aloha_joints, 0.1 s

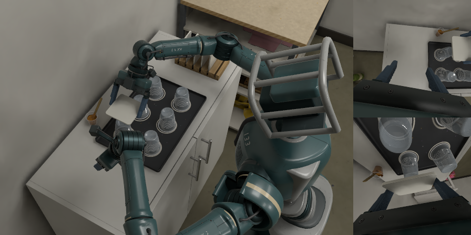R joints 89 18 -78 68 -69 71 137, 556 40 929, -1 64 -77, -100 -1 0, 101. L joints 133 64 -113 118 -87 73 44, 469 261 991, 49 -9 -87, -17 -99 0, 76. Torso joints 263. Base. Camera 26 707 2002, 27 -54 -80, -88 -48 3
[2.315, 1.122, -1.980, 2.064, -1.523, 1.279, 0.760, 0.69, 1.556, 0.309, -1.367, 1.185, -1.202, 1.231, 2.390, 0.91, 0.263, 0.000, 0.000, 0.000]

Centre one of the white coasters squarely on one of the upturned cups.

[2.315, 1.123, -1.980, 2.064, -1.523, 1.279, 0.760, 0.69, 1.546, 0.310, -1.372, 1.188, -1.208, 1.221, 2.384, 0.83, 0.263, 0.000, 0.000, 0.000]
